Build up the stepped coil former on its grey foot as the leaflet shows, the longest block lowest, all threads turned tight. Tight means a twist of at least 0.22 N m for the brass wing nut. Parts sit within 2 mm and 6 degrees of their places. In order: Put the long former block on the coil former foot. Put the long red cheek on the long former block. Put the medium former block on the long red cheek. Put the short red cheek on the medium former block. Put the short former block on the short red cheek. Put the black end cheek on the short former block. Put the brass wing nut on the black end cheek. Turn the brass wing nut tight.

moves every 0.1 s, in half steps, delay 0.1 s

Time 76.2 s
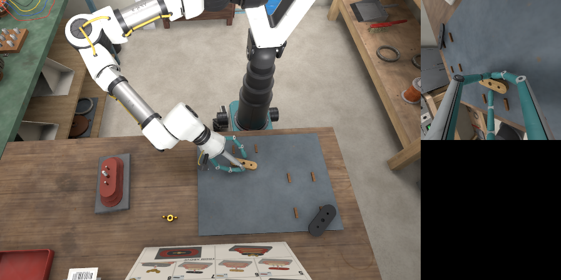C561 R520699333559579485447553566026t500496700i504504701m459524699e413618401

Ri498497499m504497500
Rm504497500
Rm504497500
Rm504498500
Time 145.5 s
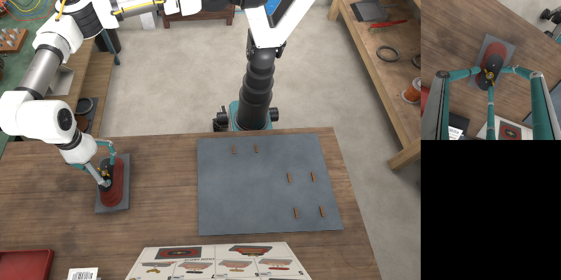C561 R413680324500600501600500509057t500465700i530517700m470517700e408609413

R501496501497368500500
R500496503500370500500
R501496501500370500500e499494499
R501496501500368500500
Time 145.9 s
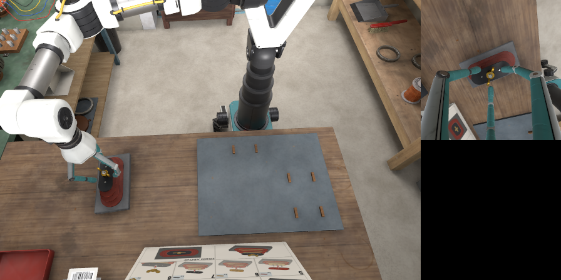C561 R412679324500600500564500577057t500465700i530517700m470517700e407609414

R501496501499368501500
R501498504500368500500
R503498503500368500500
R501496501500368500500
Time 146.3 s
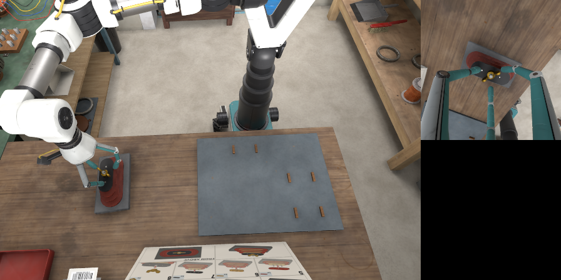C561 R412679324499600500490500600057t500465700i530517700m470517700e407608414

R501496501499370499500
R501496501500370500500
R501498501500370500500
R503496500500368500500
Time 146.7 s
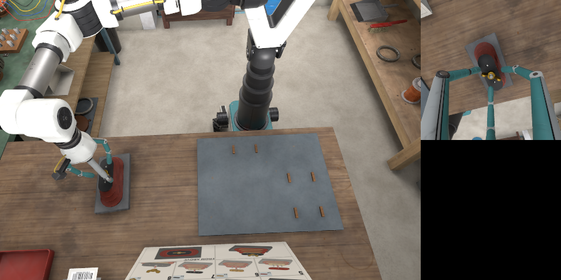C561 R412679324500600500423500564057t500465700i530517700m470517700e407609414

R504496501500368500500
R503496503500368500500
R503498503500368500500
R501498501499368499500
